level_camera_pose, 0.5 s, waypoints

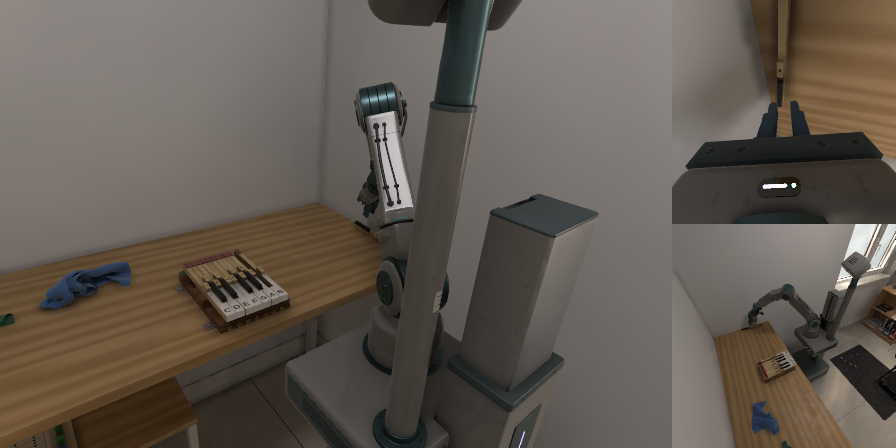R 142 542 1315, -9 88 46, -74 25 -63, 18. Base. Camera 649, 2 41 91, 100 -5 0
R536636579491588546426525437018 B500500500

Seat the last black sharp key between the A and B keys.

R541635581490587548419521445018
